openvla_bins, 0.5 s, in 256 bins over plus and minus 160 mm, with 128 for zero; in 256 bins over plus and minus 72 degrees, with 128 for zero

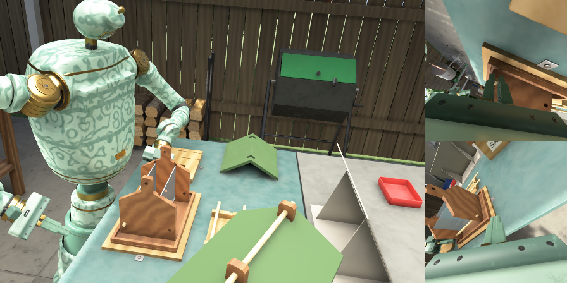R -395 241 943, 80 50 33, -30 81 -50, 0. L -230 144 1293, -28 88 -37, 96 30 -1, 8. Base. Camera 1608, 6 -90 -43

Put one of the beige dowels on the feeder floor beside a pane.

128 128 128 128 128 128 0 127 132 119 128 128 128 1 128 128 128
